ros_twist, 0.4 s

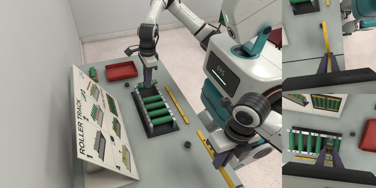R 405 -156 909, 0 0 -100, 4 -100 0, 24. L 294 293 921, -1 0 -100, -100 -4 1, 12. Base. Camera 588 497 1495, -16 -70 -70, -97 25 -3

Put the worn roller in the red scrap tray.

right_twist: {linear: {x: 0.076, y: -0.242, z: 0.010}, angular: {x: 0.00, y: 0.00, z: 0.00}}
right_gripper: {position: 0.000}
left_twist: {linear: {x: 0.000, y: 0.000, z: 0.000}, angular: {x: 0.00, y: 0.00, z: 0.00}}
left_gripper: {position: 0.000}
cmd_vel: {linear: {x: 0.000, y: 0.000}, angular: {z: 0.000}}
